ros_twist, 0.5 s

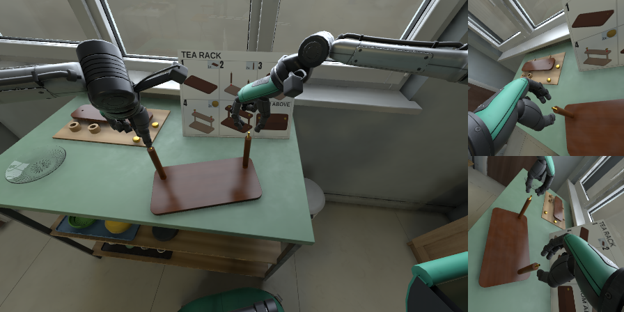R 502 -139 185, 0 0 -100, 54 84 0, 30, tips 15 24 124, 24 69 125, 6 69 125, -10 40 66, -22 39 60. L 502 123 187, 1 0 -100, -92 -39 -1, 30, tips 15 -24 124, 24 -69 125, 7 -69 125, -10 -41 66, -21 -39 59. Base. Head -11 41. Camera 136 -17 493, 65 -15 -75, -20 -98 2

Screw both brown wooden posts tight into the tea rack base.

right_twist: {linear: {x: -0.005, y: -0.003, z: -0.038}, angular: {x: 0.00, y: 0.00, z: 0.00}}
right_gripper: {position: 0.031}
right_thumb: {thumb_x: 0.000, thumb_y: 0.000, thumb_z: 0.000}
right_index: {index_x: 0.000, index_y: 0.000, index_z: 0.000}
right_middle: {middle_x: 0.000, middle_y: 0.000, middle_z: 0.000}
right_ring: {ring_x: 0.000, ring_y: 0.000, ring_z: 0.000}
right_little: {little_x: 0.000, little_y: 0.000, little_z: 0.000}
left_twist: {linear: {x: 0.002, y: 0.000, z: -0.039}, angular: {x: 0.00, y: 0.00, z: -0.02}}
left_gripper: {position: 0.031}
left_thumb: {thumb_x: 0.000, thumb_y: 0.000, thumb_z: 0.000}
left_index: {index_x: 0.000, index_y: 0.000, index_z: 0.000}
left_middle: {middle_x: 0.000, middle_y: 0.000, middle_z: 0.000}
left_ring: {ring_x: 0.000, ring_y: 0.000, ring_z: 0.000}
left_little: {little_x: 0.000, little_y: 0.000, little_z: 0.000}
cmd_vel: {linear: {x: 0.000, y: 0.000}, angular: {z: 0.000}}
head: {pan: 0.00, tilt: 0.00}
